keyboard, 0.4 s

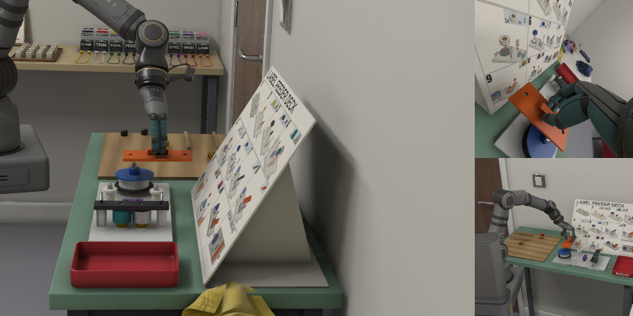R -132 434 1457, 0 100 0, 11 0 -99, 10, tips 13 28 104, 20 50 105, 6 50 106. Base. Camera 541, 1 29 96, 100 -5 0

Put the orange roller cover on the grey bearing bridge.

> a14 r7 s91 x10
